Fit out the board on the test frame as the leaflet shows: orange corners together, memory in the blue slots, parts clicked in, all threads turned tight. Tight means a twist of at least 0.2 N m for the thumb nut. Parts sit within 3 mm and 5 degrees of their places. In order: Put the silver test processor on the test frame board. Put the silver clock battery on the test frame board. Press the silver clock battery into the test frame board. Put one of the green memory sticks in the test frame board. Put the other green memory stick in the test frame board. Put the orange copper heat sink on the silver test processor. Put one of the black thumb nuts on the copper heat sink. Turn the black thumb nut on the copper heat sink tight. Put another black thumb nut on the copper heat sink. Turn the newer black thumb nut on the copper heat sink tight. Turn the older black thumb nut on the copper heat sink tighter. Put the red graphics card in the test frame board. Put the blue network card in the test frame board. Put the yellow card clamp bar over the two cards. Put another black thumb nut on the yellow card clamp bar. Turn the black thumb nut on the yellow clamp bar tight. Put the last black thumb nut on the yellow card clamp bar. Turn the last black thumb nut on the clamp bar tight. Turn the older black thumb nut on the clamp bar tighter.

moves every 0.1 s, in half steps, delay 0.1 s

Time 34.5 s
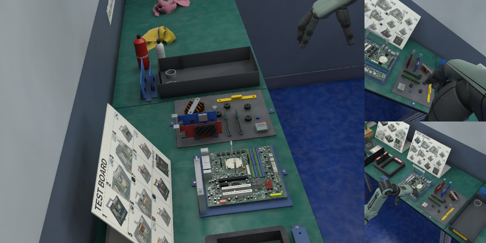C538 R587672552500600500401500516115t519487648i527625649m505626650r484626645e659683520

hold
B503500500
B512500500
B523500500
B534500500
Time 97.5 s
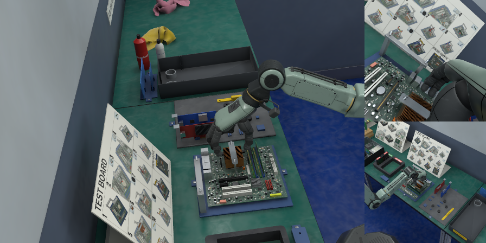C538 R509730507500600501400500495067t520513649i531599650m508599650r486548580e621695500

R516474556t500507500i500493500m500493500
R521478583t500510500i500490500m500490500
R523490598t500511500i500489500m500489500
R526496604t500510500m500494500
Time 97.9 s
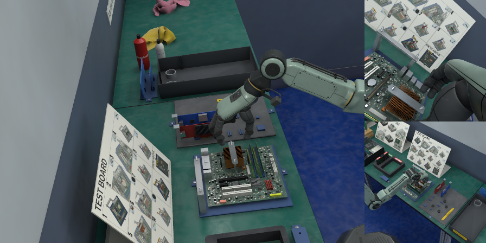C538 R512726518499600501400499495054t520519649i531593650m508592650r486548580e621695502

R526496604t500503500i500494500m500495500
R526496604t500503500i500496500m500496500
R526498604t500501500m500498500
R527498605499500499500t500510498i499494498m500495498r500500498
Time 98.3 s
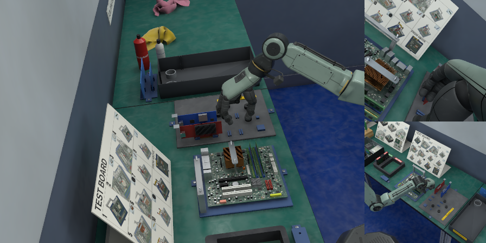C538 R518725541499600500400499495038t520527649i531584650m508584650r486548580e620694509

R527498605t500502500i500499500m500499500r500500501
R526500604r500500501
R526506598r500500501
R522520590
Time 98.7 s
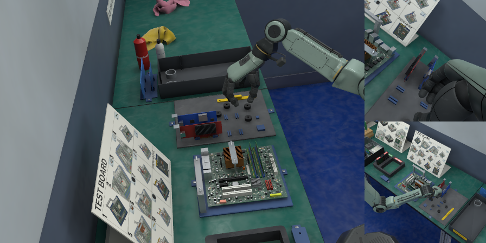C538 R524725564500600499400500495031t520531648i531581650m508582650r486548580e617692518

R519538576
R513546548
R506542520
R502526504
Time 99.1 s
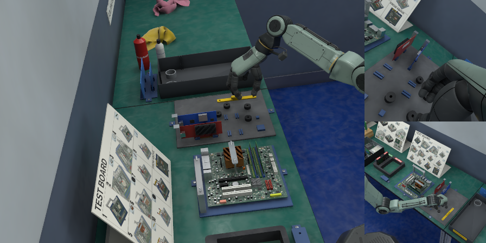C538 R528732581500600499400500495033t520530649i531582650m508582650r486548580e616690526

hold
hold
hold
hold
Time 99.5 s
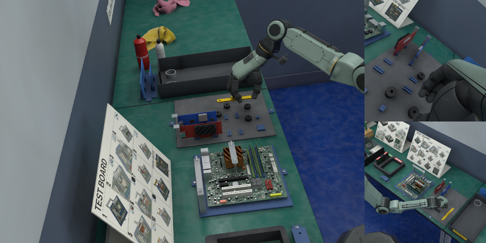C538 R528735581500600500400500495033t520530649i531582650m508582650r486548580e616690526

R500516500
R501532499
R501538499
R500534500
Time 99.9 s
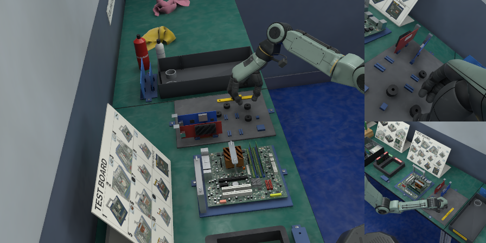C538 R529739581500600500400500495033t520530649i531582650m508582650r486548580e617690525

R500528500
R500518500
R500508500
hold
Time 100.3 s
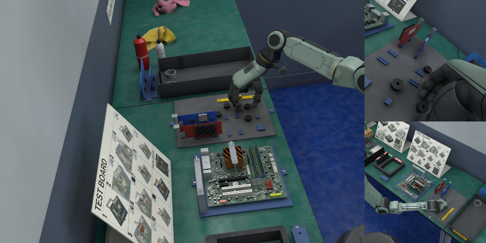C538 R529745581500600500400500495033t520530649i531582650m508582650r486548580e617690525

hold
Rt500505500i500495500m500496500
Rt500506500i500494500m500495500
Ri500494500m500495500
Rt500505500i500493500m500495500
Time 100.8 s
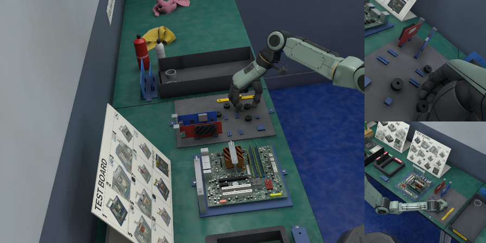C538 R529745581500600500400500495027t520533649i531578650m508579650r486548580e617690525

Rt500505500i500494500m500495500
Rt500505500i500493500m500495500
Rt500501500i500498500m500494500
Rt500505499i499497499m500498499
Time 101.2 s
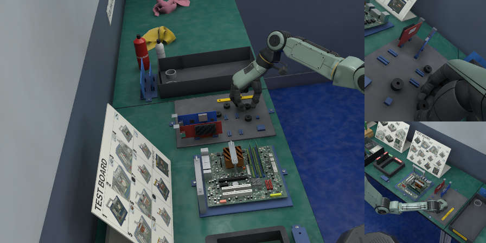C538 R529745581500600500400500495017t520536649i531572651m508574650r486548580e617690525

Rt500511497i499495498m500497498r500500497
Rt501516495i499493497m500495497r500500496
R500490497t501516495
R497468492i498493497m499494497r500500496
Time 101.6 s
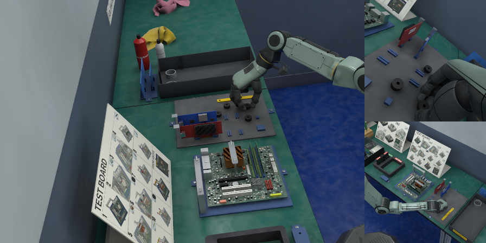C538 R529745581500600500400500495015t520538649i531571650m508573650r486548577e617690525

R494448475m499493497
R490438452t501515496i498492498r500500497
R487444430r500501497
R480456410i499491497r500501497
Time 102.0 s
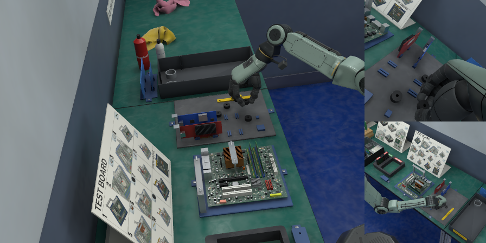C538 R527735576500600500400500495014t520539649i531571650m508573650r486548573e618691522

R477466402
R477470399r500501497
R479472400499500499500
R479472400
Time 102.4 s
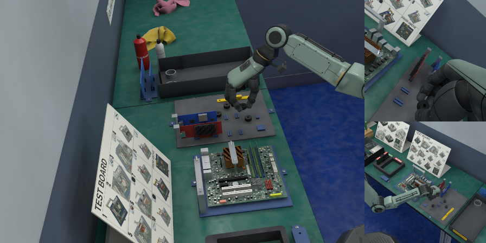C538 R523726555500600500400500495014t519538649i531570650m508573650r486550570e620694513

R480472399499498499500r500502498
R477472399
R477472399499500499500
R479472400
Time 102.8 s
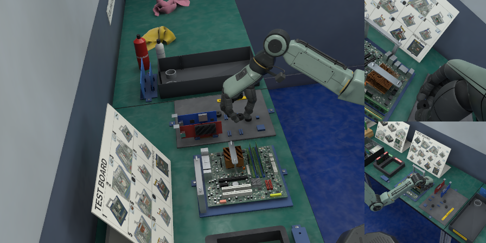C538 R518720532501600501400501495014t519538649i531570650m508573650r486552567e620695507

R479474400
R477480399
R479500406
R484530421
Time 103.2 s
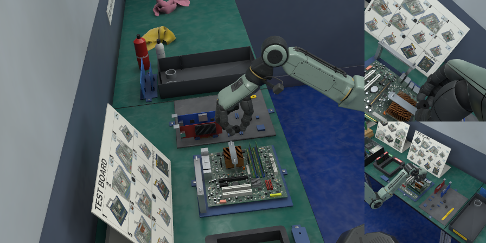C538 R513715510501600500400501495014t519538649i531570650m508573650r486552567e618695501

R488548445
R495550473
R500538494
R501518501
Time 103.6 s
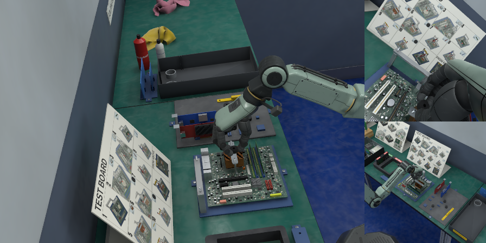C538 R510723497502600500400502495014t519538649i531570650m508573650r486552567e620695498

hold
R500500500
hold
Rt503515495
R500502500
